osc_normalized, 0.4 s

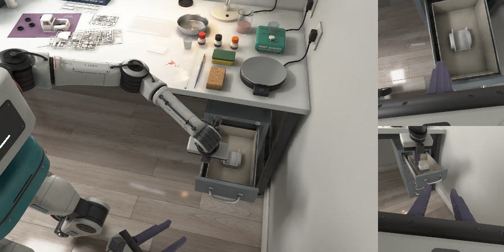R 534 4 755, 51 72 -46, 82 -57 1, 50. L 580 340 642, 1 39 -92, 100 -3 0, 0. Camera 622 -252 1519, -13 63 -76, 98 21 1

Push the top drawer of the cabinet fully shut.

[0.000, -0.001, 0.000, 0.000, 0.000, 0.000, 0.22, -0.007, -0.568, -0.057, 0.092, 0.000, -0.042, 1.00]
